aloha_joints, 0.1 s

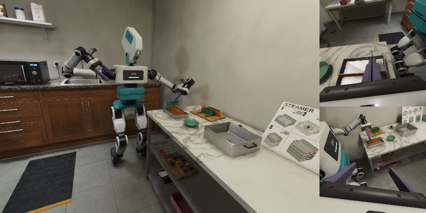R joints 73 95 -35 119 -36 84 -21, 314 -248 320, 19 73 -66, 89 -41 -20, 128. L joints 28 55 -5 93 -73 100 -65, 437 287 108, 4 -75 -66, -100 -5 0, 2. Torso joints 283. Base. Camera 1523 -412 466, -84 44 -31, 45 89 5
[0.488, 0.964, -0.094, 1.629, -1.278, 1.743, -1.134, 0.01, 1.269, 1.650, -0.607, 2.080, -0.634, 1.459, -0.366, 1.00, 0.283, 0.000, 0.000, 0.000]

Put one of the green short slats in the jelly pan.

[0.512, 0.968, -0.131, 1.628, -1.255, 1.759, -1.161, 0.00, 1.269, 1.651, -0.607, 2.080, -0.633, 1.460, -0.365, 1.00, 0.283, 0.000, 0.000, 0.000]
